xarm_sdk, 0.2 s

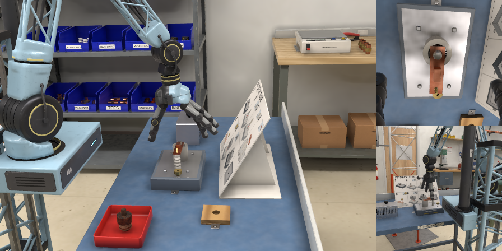R 429 257 954, 8 -1 -100, 100 2 8, 152, tips 0 -91 177, 30 125 157, 0 90 179, -30 124 157. Camera 684 -1120 1520, -15 92 -36, 99 14 -4
arm.set_servo_cartesian([429.1, 256.5, 953.9, 175.5, 0.9, 91.3])
arm.set_gripper_position(850)
arm.move_thumb(0.0, -90.9, 177.0)
arm.move_index(30.3, 124.5, 156.7)
arm.move_middle(0.0, 89.7, 178.8)
arm.move_ring(-30.3, 124.2, 157.0)

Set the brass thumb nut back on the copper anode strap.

arm.move_thumb(0.0, -90.9, 176.0)
arm.move_index(30.3, 123.9, 157.4)
arm.move_middle(0.0, 88.7, 177.8)
arm.move_ring(-30.3, 123.5, 157.7)
